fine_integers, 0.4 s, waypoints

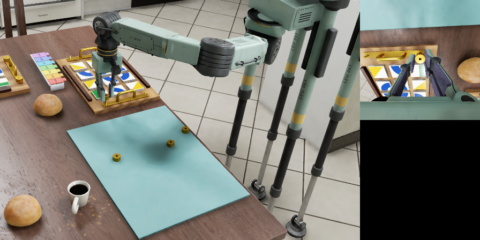R 700 -192 68, 0 0 -100, 100 -10 0, 22. Base. Camera 1369 1022 986, -51 -63 -59, -82 57 11
70035,-19164,6841,-23259,-21063,-50,2206,0,0,0

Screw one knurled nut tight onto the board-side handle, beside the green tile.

70065,-19080,6494,-23272,-21062,-45,1754,-16,8,-1
